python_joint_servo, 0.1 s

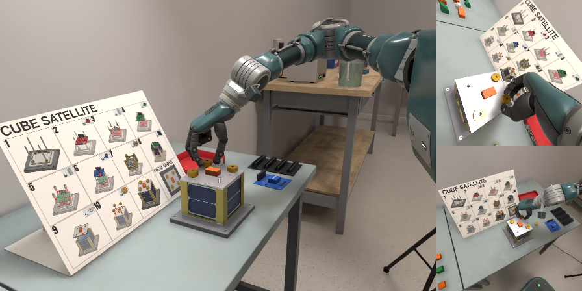R joints 107 59 -115 121 64 -48 48, 511 -137 126, 0 0 -100, 91 42 0, 23, tips 16 28 124, 24 66 126, 6 66 126, -10 42 56, -22 41 51. Torso joints 630. Base. Camera 269 620 420, 26 -91 -31, -96 -27 -1
arm.servo_j([1.864, 1.035, -2.013, 2.107, 1.123, -0.836, 0.836])
arm.gripper.move(0.023)
arm.move_thumb(0.016, 0.028, 0.124)
arm.move_index(0.024, 0.066, 0.126)
arm.move_middle(0.006, 0.066, 0.126)
arm.move_ring(-0.010, 0.042, 0.056)
arm.move_little(-0.022, 0.041, 0.051)
torso.move(0.630)
base.move(0.000, 0.000, 0.000)

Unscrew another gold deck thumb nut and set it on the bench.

arm.servo_j([1.823, 0.946, -1.960, 2.162, 0.936, -1.142, 1.389])
arm.move_index(0.024, 0.066, 0.125)
arm.move_little(-0.021, 0.040, 0.052)
